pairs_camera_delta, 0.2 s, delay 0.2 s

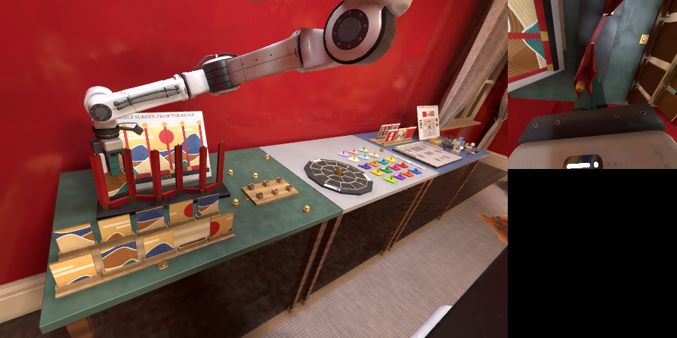R -454 7 760, -12 87 48, 73 41 -55, 4. Base. Camera 570, 13 -87 -47

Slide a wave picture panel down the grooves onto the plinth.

position x=+0 y=+0 z=+0 grip=+12 | base forward=+0 left=+0 turn_left=+0.0
